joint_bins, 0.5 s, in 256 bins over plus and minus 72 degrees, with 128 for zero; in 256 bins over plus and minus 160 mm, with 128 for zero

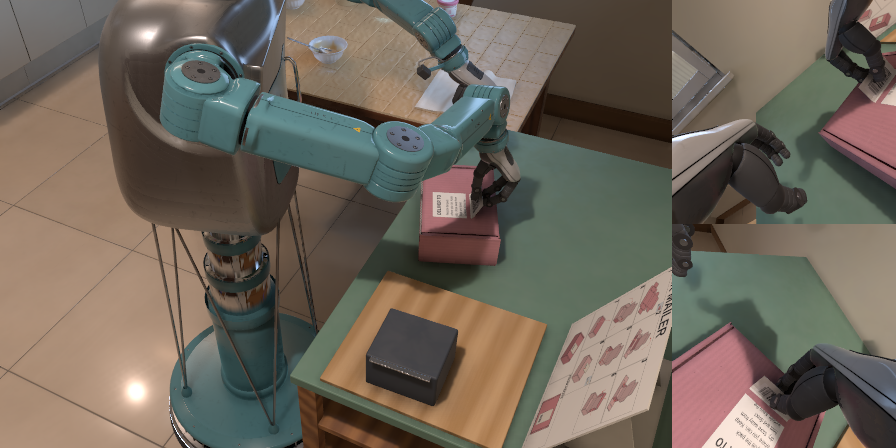R joints 79 8 -89 70 64 -77 66, 512 -6 895, -41 2 -91, 91 -1 -42, 0, tips 16 40 124, 21 51 125, 5 51 125. L joints 63 52 -72 111 41 -63 50, 511 207 927, 0 0 -100, -98 22 0, 46, tips 15 -17 124, 22 -77 125, 4 -77 125. Torso joints 345. Base. Camera 345 -1098 1780, -8 74 -66, 100 9 -2

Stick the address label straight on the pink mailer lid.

125 138 116 165 85 128 167 8 127 121 130 128 134 129 128 132 129 128 128 128 128 128 128 128 123 128 128 128 128 128 128 128 128 128 128 128 128 128
